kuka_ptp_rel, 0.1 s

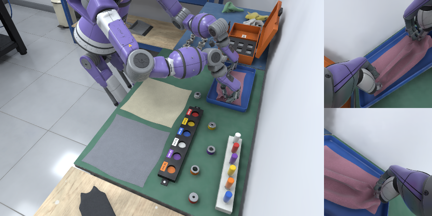R joints 79 30 -67 82 31 -64 53, 622 -121 28, 0 0 -100, 100 0 0, 0, tips 16 42 122, 21 56 125, 4 55 124, -12 52 122. L joints 61 14 -38 88 15 -85 36, 568 72 25, -14 0 -99, -99 0 14, 0, tips 16 -42 123, 21 -57 125, 4 -57 125, -13 -53 122. Torso joints 437. Base. Camera 635 -907 731, -27 63 -73, 92 39 0

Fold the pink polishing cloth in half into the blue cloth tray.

R: PTP_REL {A1 0.02, A2 -0.13, A3 0.00, A4 -0.34, A5 0.02, A6 0.19, A7 -0.13}
R: GRIP(0.5)
